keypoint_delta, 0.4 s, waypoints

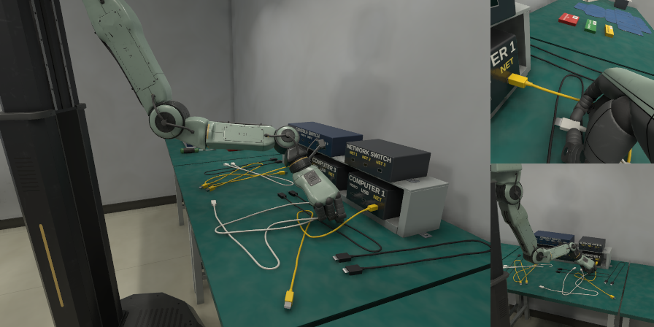R 245 391 709, 35 93 12, 25 3 -97, 1, tips 20 42 128, 24 69 131, 8 54 75, -14 52 67. Base. Camera 1211, -1 30 95, 100 2 0

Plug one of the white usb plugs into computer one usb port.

R542482536517495488513494497t504512495i502487493m500501500r500501500 B500500500
